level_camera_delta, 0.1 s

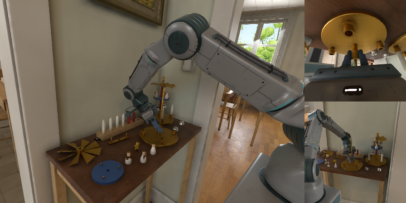R 65 323 671, 62 79 3, -6 0 100, 23. Base. Camera 369, 3 27 96, 100 -9 0

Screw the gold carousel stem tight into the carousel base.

R501501500500501500517 B500500500
